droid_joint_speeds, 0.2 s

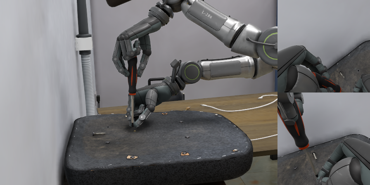R joints 64 -9 30 18 -30 46, 909 152 264, 20 74 -64, 97 -23 3, 0, tips 18 46 147, 20 60 148, 8 53 75, -12 51 67, -26 49 61. L joints 72 4 53 -15 -88 25, 906 156 422, 4 18 -98, -96 -25 -9, 18, tips 20 -37 148, 28 -72 149, 8 -74 148, -12 -51 67, -26 -50 60. Torso joints 480. Camera 677 1450 672, 16 -96 -23, -99 -15 -4

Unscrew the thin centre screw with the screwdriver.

[0.00, 0.00, -0.01, 0.00, 0.00, 0.00, 1.00, -0.005, -0.029, 0.011, -0.003, 0.030, 0.013, 0.000, -0.009, 0.067, 0.001, -0.016, 0.062, 0.003, -0.015, 0.050, 0.01, 0.00, 0.00, 0.00, -0.01, 0.00, 0.97, 0.000, 0.011, 0.000, 0.001, -0.005, -0.001, -0.001, -0.007, 0.003, 0.000, 0.000, 0.000, 0.000, 0.000, 0.000, 0.000]
